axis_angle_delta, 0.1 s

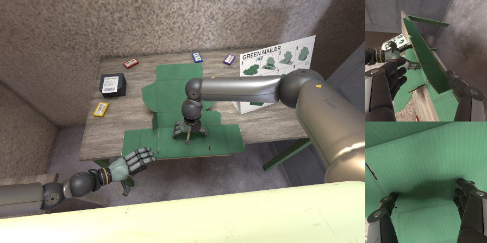R 488 -76 819, 8 0 -100, 19 98 1, 122, tips 0 -71 144, 23 70 146, 0 68 147, -23 68 147. L 353 118 870, 39 -81 -44, -18 40 -90, 83, tips 0 51 145, 23 -50 147, 0 -50 147, -23 -50 147. Base. Head -6 58. Camera 118 -6 1540, 52 -5 -85, -10 -99 0

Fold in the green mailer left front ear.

right position: -0.2 -0.1 -1.5; rotation: -0.93 -0.34 0.15 1.6; gripper: 10.6; thumb: 0.0 1.0 0.3; index: 0.0 -1.1 0.3; middle: 0.0 -0.1 0.0; ring: 0.0 -0.1 0.0
left position: 0.1 0.0 -0.1; rotation: 0.06 0.87 0.48 0.1; gripper: 8.4; thumb: 0.0 0.1 0.0; index: 0.0 0.0 0.0; middle: 0.0 -0.1 0.0; ring: 0.0 -0.1 0.0
base: 0.0 0.0 0.0
head: -0.2 0.0
